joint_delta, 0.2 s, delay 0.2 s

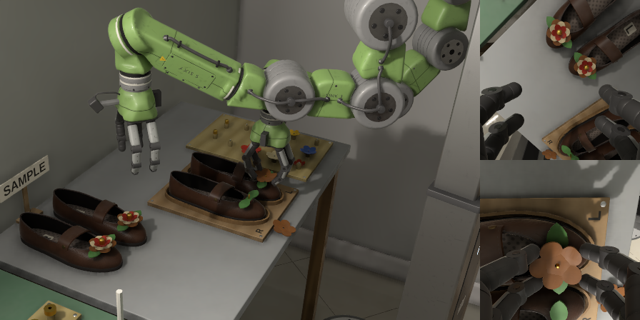R joints -52 -5 36 78 127 139 -12, 331 119 65, 0 0 -100, -98 -18 0, 39, tips 18 -27 146, 18 28 146, -18 28 147, -18 -27 146. L joints 39 -5 86 36 111 158 -139, 429 479 240, 0 0 -100, 85 -52 0, 77, tips 18 47 147, 18 -47 147, -18 -47 147, -18 47 147. Torso joints 772. Base. Camera -336 1298 883, 46 -73 -50, -82 -56 6

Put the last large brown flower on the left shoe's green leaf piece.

R501504491499508489507501t500499500i500501500m500501500r500498500 L500500500500500500500501t500501500i500500500m500499500r500500500 B500500500
